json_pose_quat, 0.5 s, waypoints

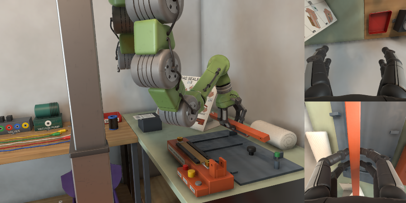R 464 38 133, 30 0 -95, -95 -4 -30, 18, tips 19 -18 145, 18 16 146, -18 16 146, -18 -18 146. L 183 770 329, 5 25 -97, -99 12 -2, 126, tips 18 74 147, 18 -74 147, -18 -74 147, -18 74 147. Base. Camera -116 -852 472, 25 94 -22, 96 -27 -6
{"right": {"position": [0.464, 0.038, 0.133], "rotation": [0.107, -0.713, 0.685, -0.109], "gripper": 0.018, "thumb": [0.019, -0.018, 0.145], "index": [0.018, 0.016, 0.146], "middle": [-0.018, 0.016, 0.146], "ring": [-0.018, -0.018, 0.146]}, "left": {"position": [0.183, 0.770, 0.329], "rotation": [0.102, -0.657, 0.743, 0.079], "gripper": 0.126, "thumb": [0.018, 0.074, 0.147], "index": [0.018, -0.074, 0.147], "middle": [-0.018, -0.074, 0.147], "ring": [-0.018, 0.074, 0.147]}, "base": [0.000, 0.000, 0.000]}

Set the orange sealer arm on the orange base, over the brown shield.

{"right": {"position": [0.274, -0.004, 0.145], "rotation": [0.013, -0.718, 0.695, -0.013], "gripper": 0.003, "thumb": [0.019, 0.016, 0.125], "index": [0.018, -0.032, 0.110], "middle": [-0.018, -0.030, 0.111], "ring": [-0.018, 0.030, 0.111]}, "left": {"position": [0.184, 0.770, 0.329], "rotation": [0.102, -0.657, 0.743, 0.080]}}
